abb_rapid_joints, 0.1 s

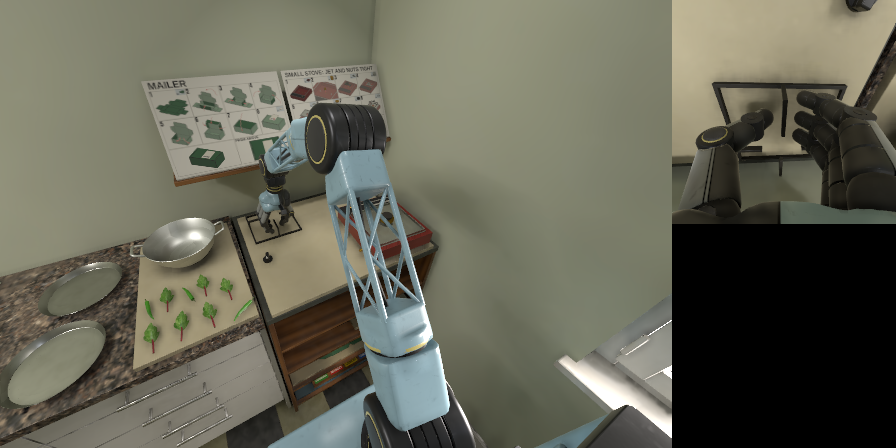R joints 9 40 14 85 -6 47 -86, 860 22 70, 16 8 -98, -1 100 8, 28, tips 0 -27 175, 30 25 178, 0 25 178, -30 24 178. Torso joints 471. Camera 17 165 724, 70 -35 -63, -45 -89 0
MoveAbsJ [9.2,39.8,13.9,84.6,-6.0,47.3,-85.7], vmax, fine, tool0;
g_MoveTo 27.8;
Set_thumb [0.0,-26.6,175.5];
Set_index [30.3,24.7,177.8];
Set_middle [0.0,24.5,178.2];
Set_ring [-30.3,24.3,177.8];
Set_torso [471.4];

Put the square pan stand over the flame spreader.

MoveAbsJ [9.2,39.7,13.9,84.6,-6.0,47.2,-85.7], vmax, fine, tool0;
g_MoveTo 25.0;
Set_thumb [0.0,-24.7,175.5];
Set_index [30.3,22.8,177.8];
Set_middle [0.0,21.5,178.2];
Set_ring [-30.3,22.5,177.8];
